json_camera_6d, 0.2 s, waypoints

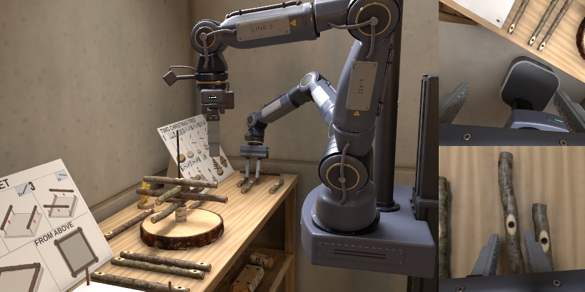R 135 119 1869, -10 98 -15, -94 -4 34, 31. L -13 -2 977, 2 98 20, -4 -20 98, 110. Base. Camera 535, -2 -98 -20
{"right": {"position": [0.135, 0.119, 1.869], "rotation": [-0.326, -0.172, -0.930, -0.940, -0.045, 0.337], "gripper": 0.031}, "left": {"position": [-0.013, -0.002, 0.977], "rotation": [-0.999, 0.033, -0.037, -0.043, -0.197, 0.979], "gripper": 0.110}, "base": [0.000, 0.000, 0.000]}

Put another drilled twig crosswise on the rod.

{"right": {"position": [0.135, 0.139, 1.872], "rotation": [-0.319, -0.168, -0.933, -0.943, -0.045, 0.330], "gripper": 0.031}, "left": {"position": [-0.013, -0.002, 0.977], "rotation": [-0.999, 0.033, -0.037, -0.043, -0.197, 0.979], "gripper": 0.110}, "base": [0.000, 0.000, 0.000]}
